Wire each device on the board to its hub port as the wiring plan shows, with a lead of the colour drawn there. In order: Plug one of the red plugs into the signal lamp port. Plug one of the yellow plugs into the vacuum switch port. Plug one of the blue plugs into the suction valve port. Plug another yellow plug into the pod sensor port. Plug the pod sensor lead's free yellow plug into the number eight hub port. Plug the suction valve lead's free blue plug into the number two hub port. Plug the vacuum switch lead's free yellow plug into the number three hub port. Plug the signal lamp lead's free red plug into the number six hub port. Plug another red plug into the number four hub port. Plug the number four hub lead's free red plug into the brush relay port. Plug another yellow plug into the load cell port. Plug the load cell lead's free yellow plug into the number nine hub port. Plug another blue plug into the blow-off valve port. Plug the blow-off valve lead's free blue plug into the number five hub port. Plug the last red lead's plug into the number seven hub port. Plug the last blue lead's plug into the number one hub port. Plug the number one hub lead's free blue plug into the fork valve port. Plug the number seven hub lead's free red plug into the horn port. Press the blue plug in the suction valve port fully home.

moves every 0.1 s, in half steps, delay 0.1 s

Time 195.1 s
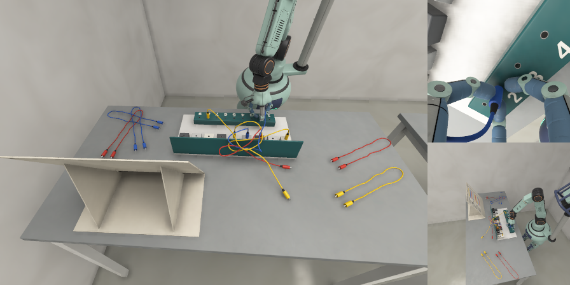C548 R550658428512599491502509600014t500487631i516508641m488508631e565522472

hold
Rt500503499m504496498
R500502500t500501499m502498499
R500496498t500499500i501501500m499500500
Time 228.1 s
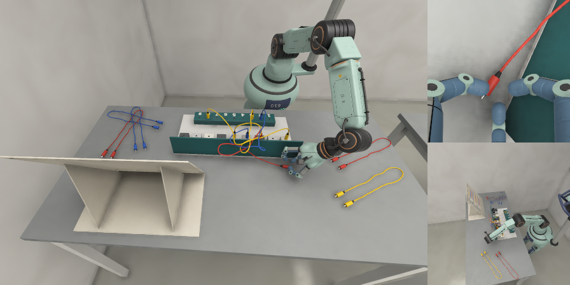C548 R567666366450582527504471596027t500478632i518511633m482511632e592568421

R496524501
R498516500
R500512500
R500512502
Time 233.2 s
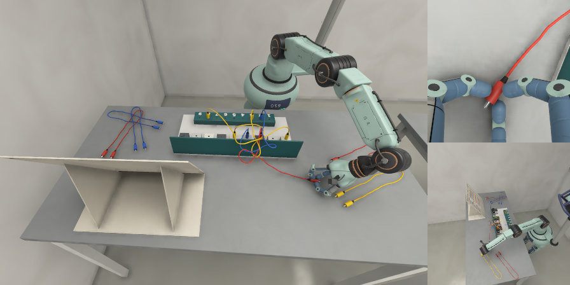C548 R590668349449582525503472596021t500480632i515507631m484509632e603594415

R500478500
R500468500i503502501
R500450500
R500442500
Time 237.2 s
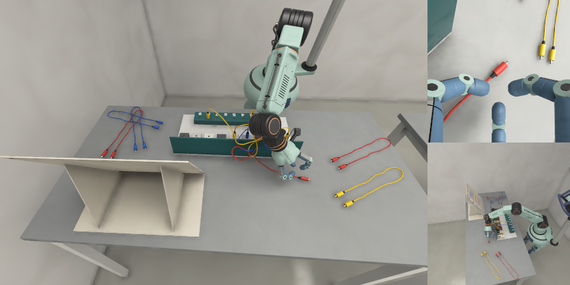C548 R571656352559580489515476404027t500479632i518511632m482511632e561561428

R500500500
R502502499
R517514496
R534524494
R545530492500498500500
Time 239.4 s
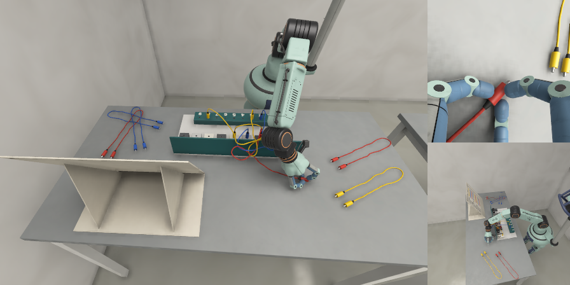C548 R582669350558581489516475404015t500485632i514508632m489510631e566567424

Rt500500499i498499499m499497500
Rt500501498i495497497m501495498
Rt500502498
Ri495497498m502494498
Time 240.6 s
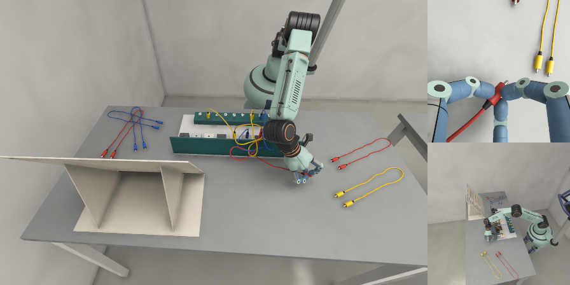C548 R583659350559580490516476404011t500486632i510506631m489510632e566563426

hold
Rm505493495
Ri505503502
Ri501501502
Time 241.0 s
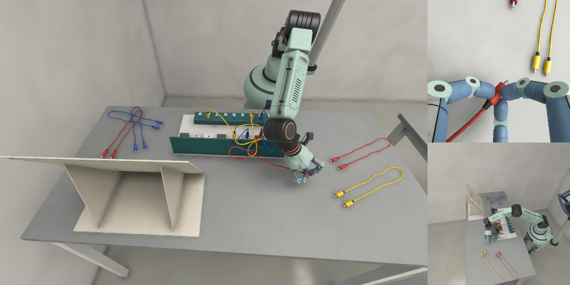C548 R583659350559580490516476404011t500486632i510506631m489510632e566562426

Ri497498500
Ri497498501
Ri497498501
Ri497498501
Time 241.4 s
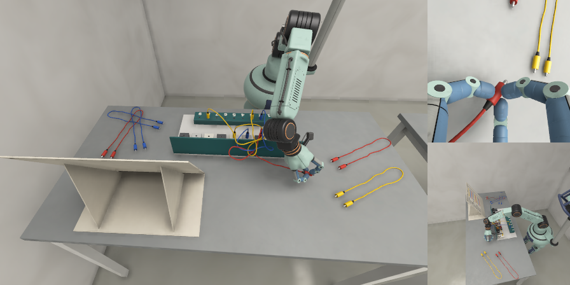C548 R583659350559580490516476404011t500486632i510506633m489509632e566562426

hold
hold
hold
hold
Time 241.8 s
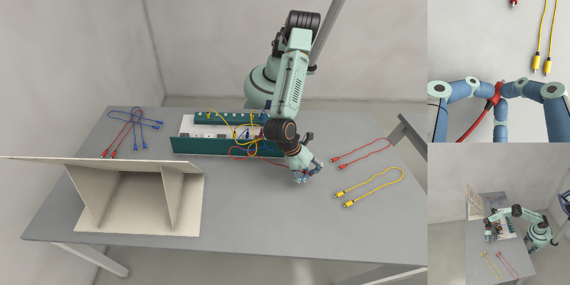C548 R583659350559580490516476404010t500486632i509505635m489509632e566562426

R496474493i502502503
R487448485
R472426477i503503504
R460418470504506499500i503502503
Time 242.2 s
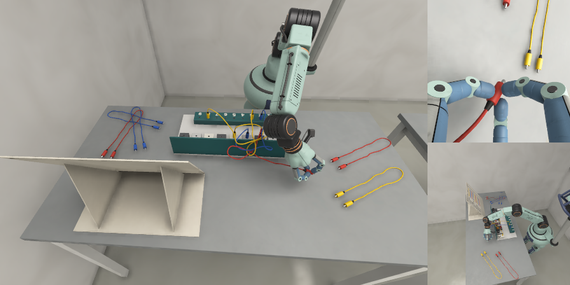C548 R581652348559580490516476404012t500486632i511507637m489510632e566561427

R448418469513522499500i503502503
R438428473521540499500i502501503
R431436478526550496500
R428446483528554494500
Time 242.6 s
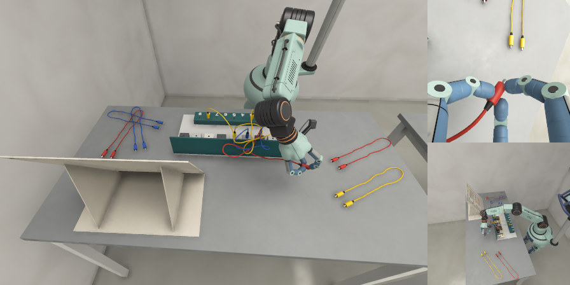C548 R569635342557581487495487401014t500486632i514509641m489510632e562561428

R430456492528554494500
R433462499528556494500
R433466505528558492500
R434470509528558492500
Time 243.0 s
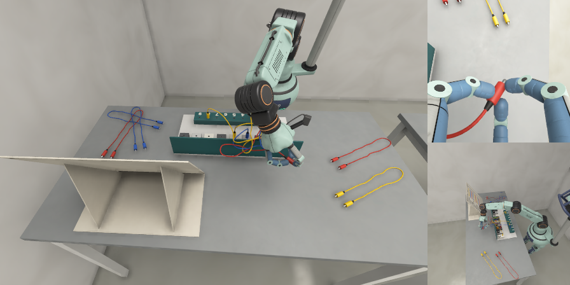C548 R554625340554582481455509411015t500486632i514509642m489510632e556562430

R437474514528558492500
R440476521527558492500
R440480527527558490500
R443482532527560490500
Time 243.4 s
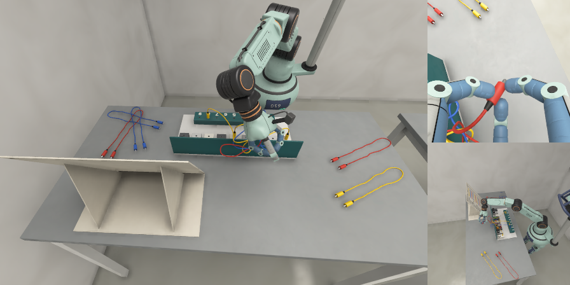C548 R540620343550583476424529442015t500486632i514509642m489510632e551559433

R444484536527562490500
R447486541527560490500
R452490546525560487500
R454490549525560487500
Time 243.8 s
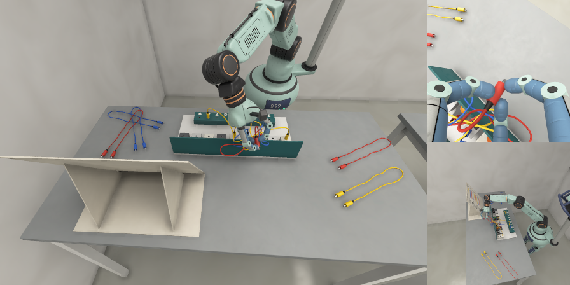C548 R528617352545585471411544488014t500486632i515509642m489510632e548553440

R456492556525560487500
R458496558524562487500
R463498561524560487500
R466498566524560485500
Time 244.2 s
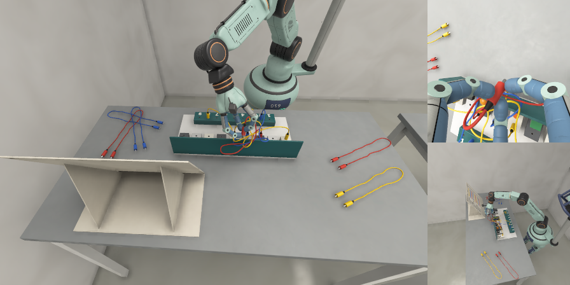C548 R517615365539586467425550542014t500486632i515509642m489510632e548542450

R470502569522562485500
R473504574522562485500
R476506577520560484500
R478508579520560484500
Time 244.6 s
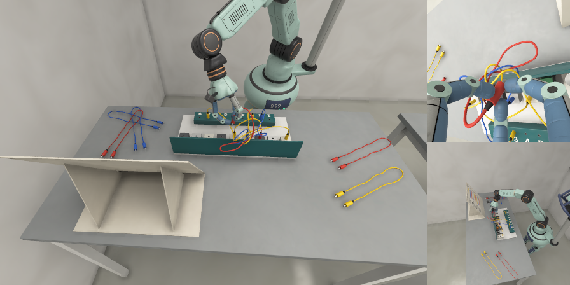C548 R512616379534587464455549575014t500486632i515509642m489510632e550536457

R482512580520560484500
R487516583518560484500
R490522586518560484500
R492526588518558484500
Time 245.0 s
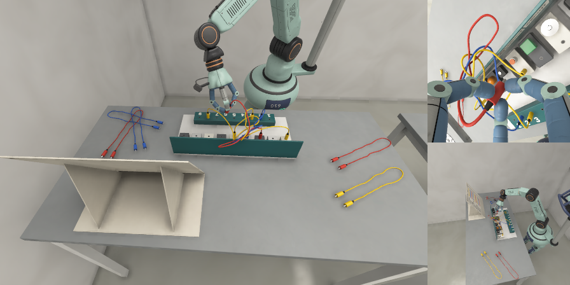C548 R508619397528588461500540591014t500486632i515509642m489510632e554529466

R496532587516558483500
R500540588514556485500
R506554592513548487500
R506566588511536488500
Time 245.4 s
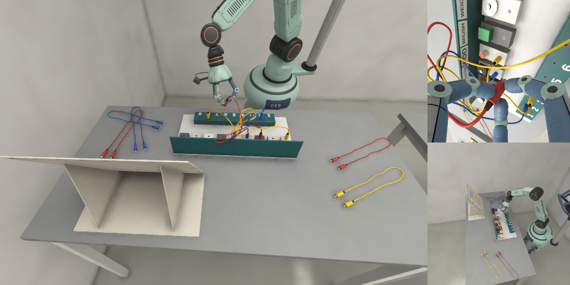C548 R507627416522589460543528586014t500486632i515509642m489509632e558525474

R509578570508522494500
R508584553
R507574532
R502558517
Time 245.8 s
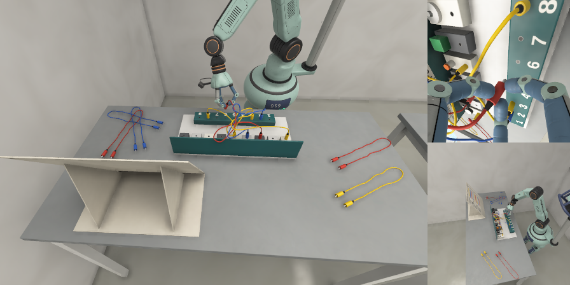C548 R509644430520590461556522580014t500486632i515509642m489509632e554525475

R501534506
hold
hold
hold
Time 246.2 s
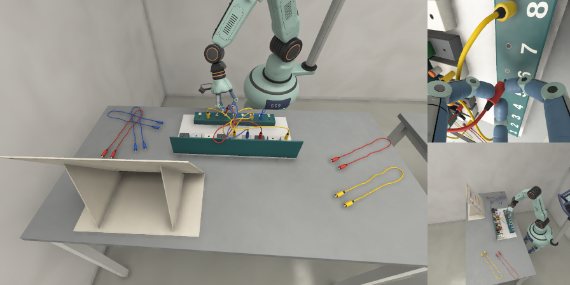C548 R509650431520590461555522580014t500486632i515509642m489509632e550528474

R501506494507502496500
R503514488516506493500
R501518486518506492500
R503516486516506493500
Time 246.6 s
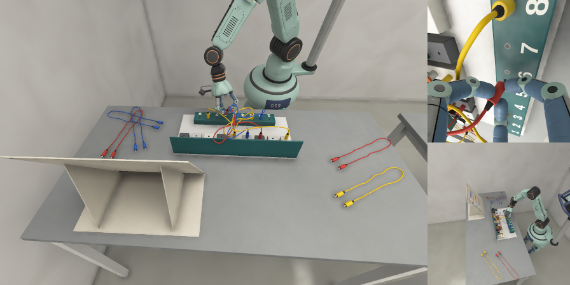C548 R509652430522592468558514580014t500486632i515509642m489509632e549529472

R502514492511504496500
R500512498
R500510502
R499510504
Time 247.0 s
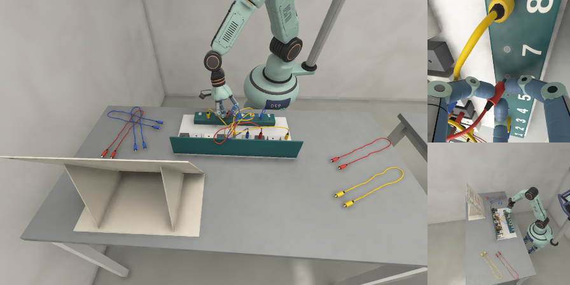C548 R510655429524593473560507580014t500486632i515509642m489509632e547531469

R496506507502500500500
R493502513505500503500
R493500513507500504500
R494500509509500504500
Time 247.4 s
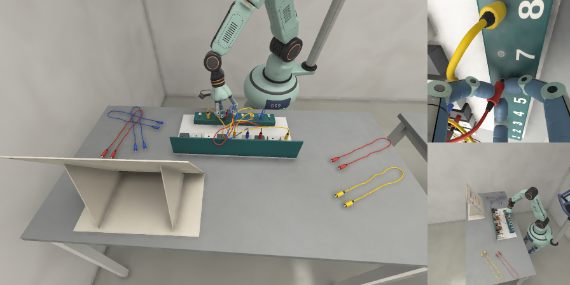C548 R509656431523594476560506580015t500486632i515509642m489509632e547531469

R497502505509500504500
R500502502509500506500
R500502500507500504500
hold
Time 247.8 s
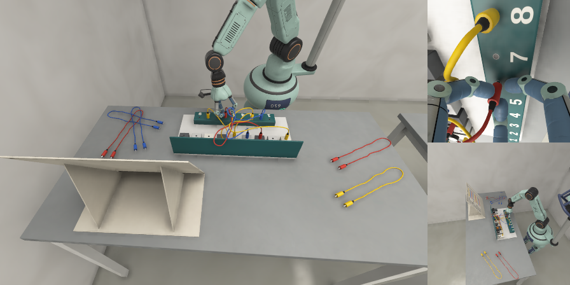C548 R508656431519596482560503580015t500485632i515509642m489510632e548531468

hold
hold
R500504500
R500506500
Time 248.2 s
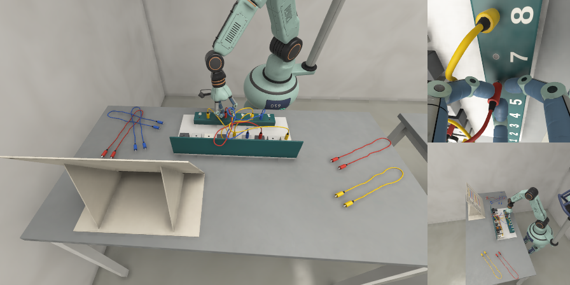C548 R508656431519597482560503580015t500485632i515509642m489510632e548531468

R500510500
R500510500
R502510500
hold
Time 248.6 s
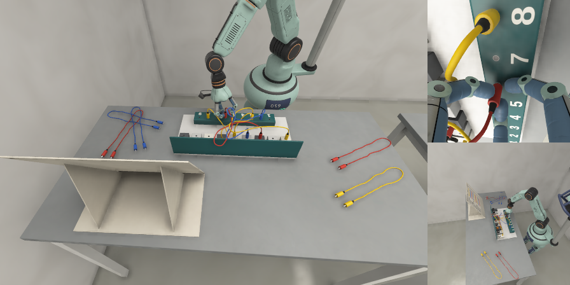C548 R508657431519597482560503580015t500486632i515509642m489510631e547532467

hold
R500504502
hold
hold
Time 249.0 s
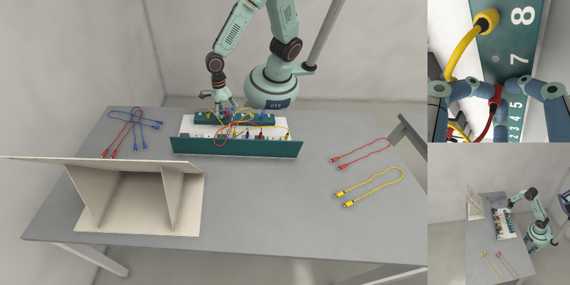C548 R508657431519597482560503580014t500486632i515509642m489509631e547532467

R500500498t500500501i499499496m498498502
R500496498501500502500t500494501i502501491m493500502
R503488497504500507500t500493501m492500502
R503478495507500512500i503501495m493500501
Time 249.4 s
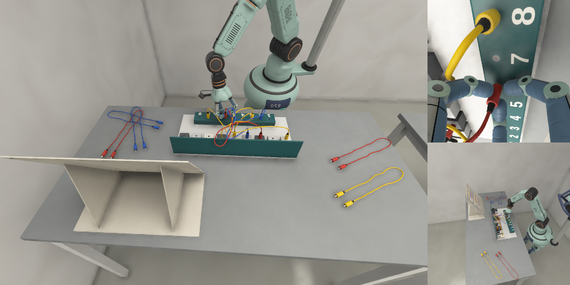C548 R508656431517597484560503580020t500481633i515509634m484509633e549531467

R501472494509500514500t500499500m498501500
R501472496509502514500t500501500m501500500
R500482498m502500499
R500492498501500502500
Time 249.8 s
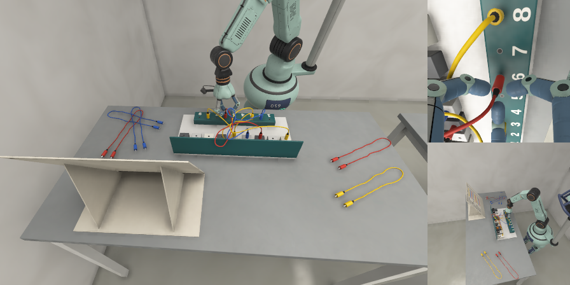C548 R508651430508599489560504580023t500480633i516509632m482509633e555528468

hold
hold
R501502496500500502500t500505499i496498500m504498500
R499502494499500504500
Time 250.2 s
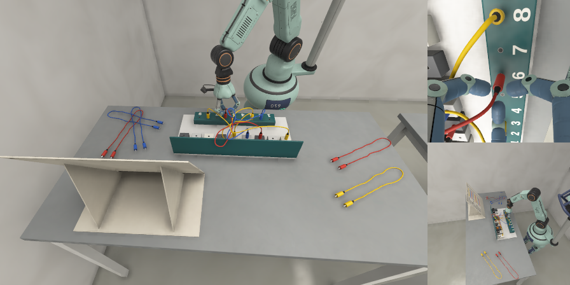C548 R508651430507599489560504580021t500482633i516509632m484509632e556528469

R501500494t500505500i496498500m504498500
R500500498t500504500i496498500m504498500
R500504500t500504500i496498500m504498500
R500506502t500504500i496498500m504498500
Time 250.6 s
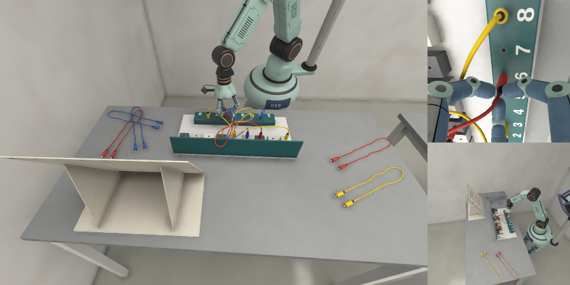C548 R508651429506599489560505580011t500487633i511507633m488507633e556527469

R501510504t500504500i496497500m504498500
R501514506t500504500i496497500m504498500
R501514504t500499500i500499500m501500500
R501514502t500504498i495497497m506497496
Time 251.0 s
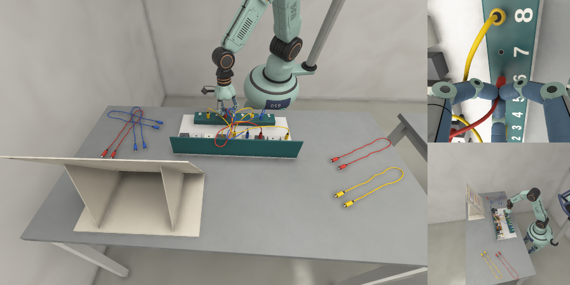C548 R508653430506599489560505580004t500490633i508505633m491505633e555528468

R500514500t500507495i490495493m510494492
R500514500t500510494i487493491m513493490
hold
hold
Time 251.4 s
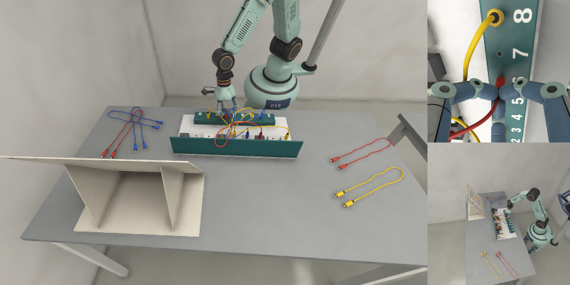C548 R508654431506599489560505580003t500490632i508505632m491505632e555528468

hold
R500502498t500507496i490495493m510494493
R500494500t500493505i504502504m497502503
R500486500t500476510i521512510m480512510
R500476502t500474510i528516511m473516511
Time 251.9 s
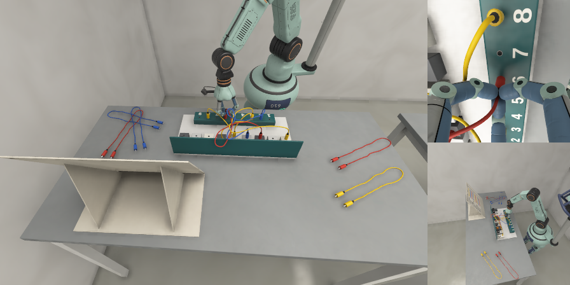C548 R508653431506599489560505580007t500487635i509505634m490506634e555528468

R500460502t500476506
R497442503t500488502m488507502
R497430505t500493501
R497428505t500498500
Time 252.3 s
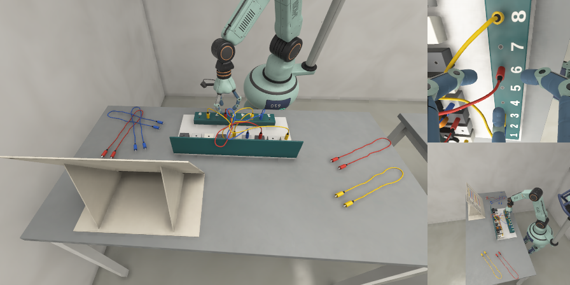C548 R508643431506599489560505580064t500460644i535520644m465520644e559525472

R499454504
hold
hold
hold
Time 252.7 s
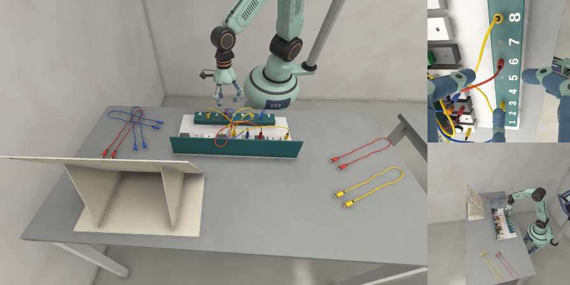C548 R508635432506599489560505580067t500459644i536521644m464521643e564522475

R500482498
R500460498
R500442500
R500432502
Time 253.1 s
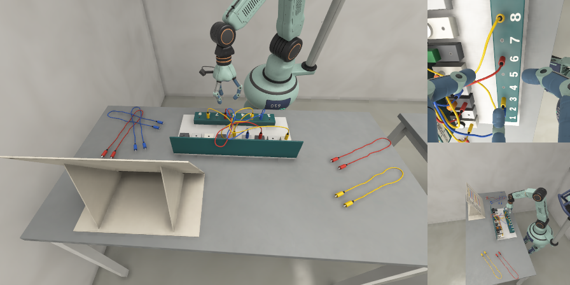C548 R508630432506599489560505580067t500459644i536521644m464521643e565522477

R500428500
R500432500
R500442500
R500456500
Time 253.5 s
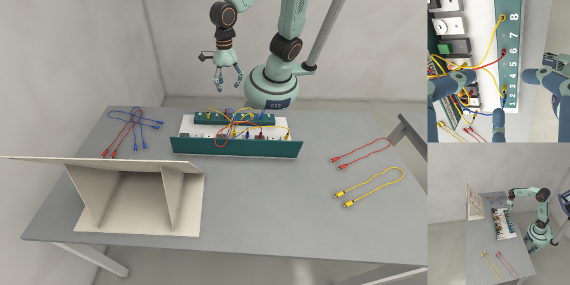C548 R508615432506599489560505580067t500459644i536521644m464521643e571519481

R498476500
hold
hold
hold
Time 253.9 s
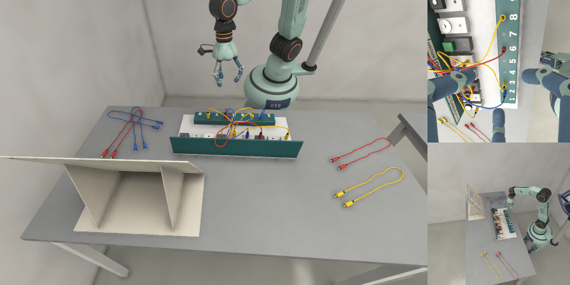C548 R508610432506599489560505580067t500459644i536521644m464521643e573519482

hold
B497503500
B491508500
B485514500
B479519499
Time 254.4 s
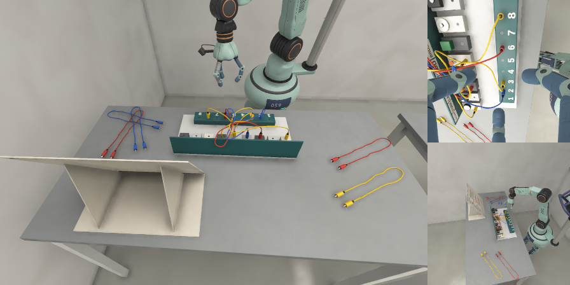C548 R510611435506599489560505580067t500459644i536521644m464521643e575519486

B474524499
B470528500
B466532500
B464534499
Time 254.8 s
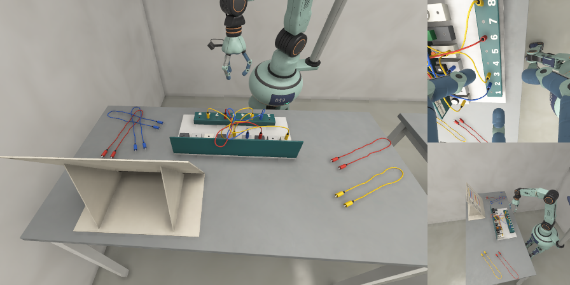C548 R519610447506599489560505580067t500459644i536521644m464521643e582519495

B462536499
B461536499
B461536499
B464534499
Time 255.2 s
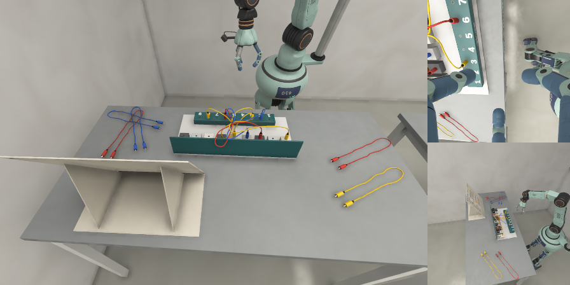C548 R532610465506599489560505580067t500459644i536521644m464521643e596519513

B467532500
B469529500
B474524500
B479520499
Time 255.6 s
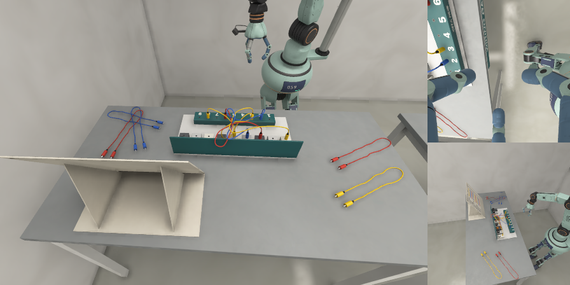C548 R545610481506599489560505580067t500459644i536521644m464521643e608519530

B484515499
B490509500
hold
hold
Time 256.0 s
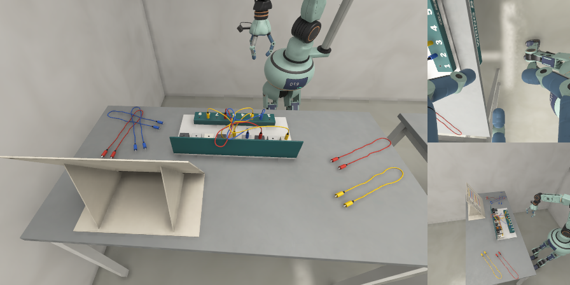C548 R550610488506599489560505580067t500459644i536521644m464521643e615519538

hold
hold
hold
R511492488503490503500t500503497i495497493m505497493
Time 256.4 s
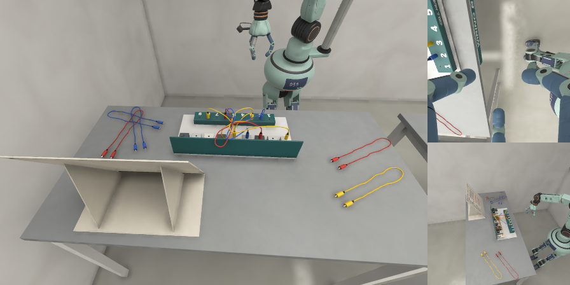C548 R549610488506599489560505580067t500459644i536521644m464521643e614519537

R521484470509478506500t500509493i490494489m511494489
R537486447514470509500t500511490i490494491m510494491
R551496432516464510500t500509492i491495495m509495495
R562506420516462512500t500505495i492495498m508495498
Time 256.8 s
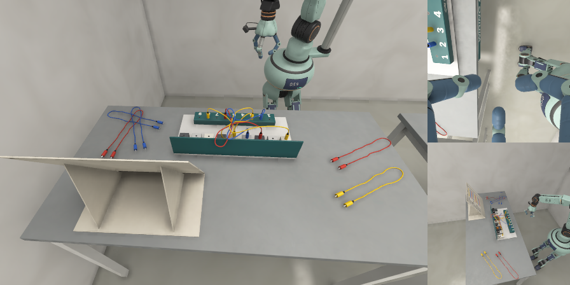C548 R555608480502600497545501589044t500469635i526515634m474515633e616519536

R568510409513460513500t500503498i495497499m505497499
R571514406511460513500t500503499i496498500m504498500
R573520406511460513500t500506500i498499500
R573524404511460515500t500500499i497498499m503498499
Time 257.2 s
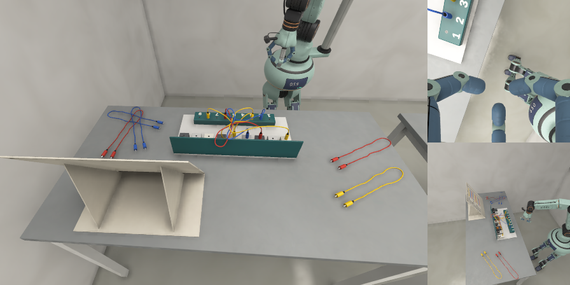C548 R571611458489599508513493599030t500475632i519511633m481511633e617522526

R573528406509462514500t500502498i492495496m508495496
R573530408505464513500t500501500i498499499m502499499
R570532409505464513500t500506498i495497497m505497497
R573536406505462515500t500502501i504503502m496503502
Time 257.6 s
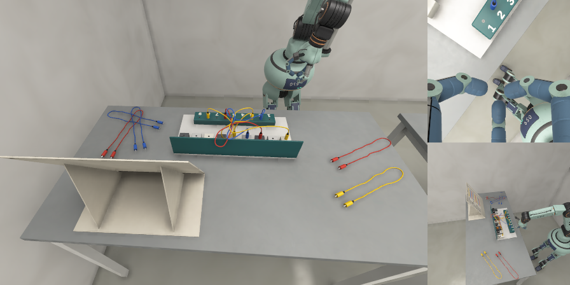C548 R587617438476596510486486598021t500478631i514508630m486508630e620529512

R571538408503464515500
R570540409501464515500t500499502
R568542411501464515500m498501501
R568546411500464516500
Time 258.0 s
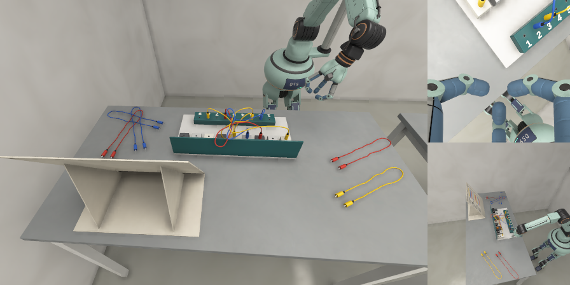C548 R601625418463593504462481591026t500478633i518511632m482511632e627540498

R568548411498464516500
R565550412498464516500
R563554414496464516500
R561560414494464515500
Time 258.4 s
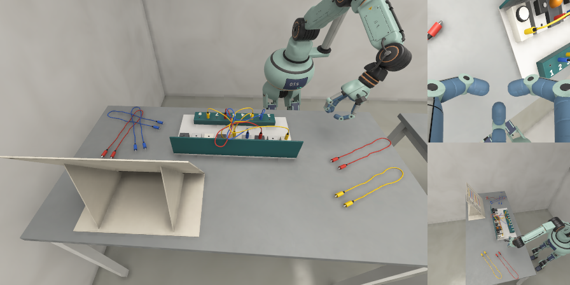C548 R614634401453588494445476580026t500478633i518511632m482511632e633550488

R558562417494464515500
R550564425494466515500
R540564435493472513500
R523558454494480507500
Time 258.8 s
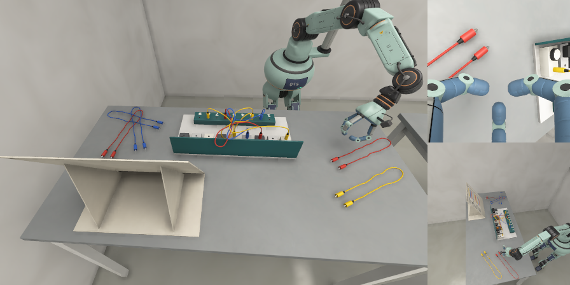C548 R626648384447582479429471564026t500478633i518511632m482511632e642567478

R509548471
R501528486
hold
R498500500
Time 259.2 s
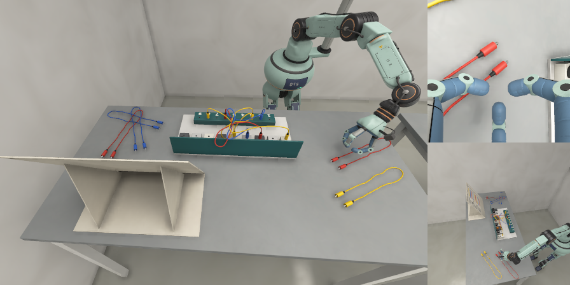C548 R629656378447581475426470561026t500478633i518511632m482511632e644577474

R498500500500498500500
R498500500
hold
hold
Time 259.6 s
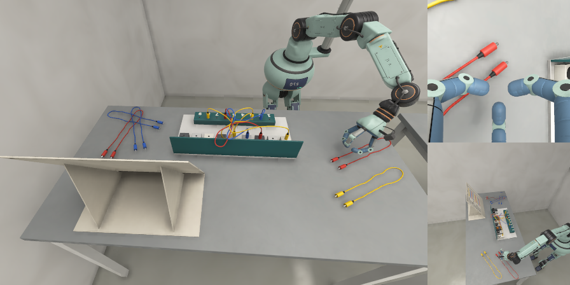C548 R629656378447581474426470560026t500478633i518511632m482511632e644577474

hold
hold
R499500498
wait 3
R486512491500480502500
